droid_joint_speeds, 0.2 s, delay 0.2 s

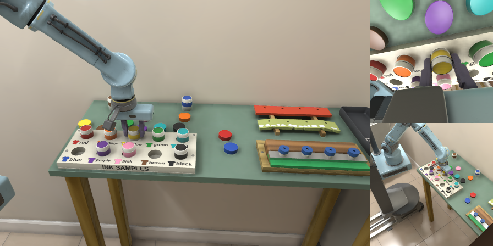R joints 56 33 0 102 -13 52 -82, 345 -421 42, 0 0 -100, 20 -98 0, 36. Torso joints 455. Base. Camera -274 -748 535, 80 20 -56, 24 -97 0

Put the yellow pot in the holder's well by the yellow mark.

[0.00, 0.00, 0.00, 0.00, 0.00, 0.00, 0.00, 0.55, 0.000, 0.000, 0.000, 0.00]
